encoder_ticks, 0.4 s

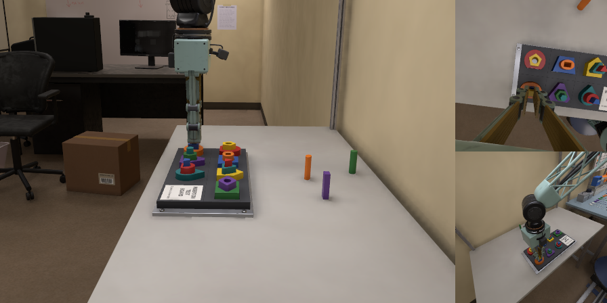R joints -30 42 85 0 53 63, 782 431 78, 0 0 -100, -54 -84 0, 13. Torso joints 30. Base. Camera 246 -591 378, 51 81 -29, 85 -53 1
1709,2521,3021,2048,2652,2762,13,30,0,0,2048

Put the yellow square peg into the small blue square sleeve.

1709,2520,3021,2048,2652,2762,28,30,0,0,2048
